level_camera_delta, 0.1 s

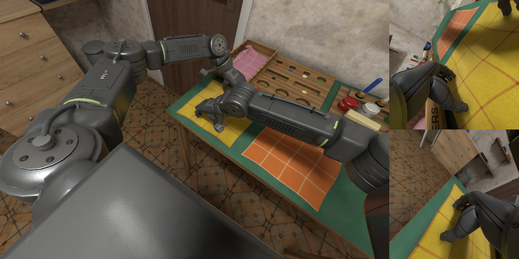R 45 467 341, 7 99 8, -77 0 64, 64, tips 12 1 104, 18 77 105, 3 78 105, -11 78 102, -22 76 91. L 159 467 478, 16 98 14, -77 3 64, 65, tips 12 0 104, 18 -77 105, 3 -78 105, -11 -78 102, -23 -79 90. Base. Head 34 57. Camera 1280, 0 84 54, 100 0 0

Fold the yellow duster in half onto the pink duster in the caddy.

R500503500499500500501t500500500i500501500m500500500r500500500l499502499 L500503501500500499499t500499500i500500500m500500500r500500500l500500500 B500500500
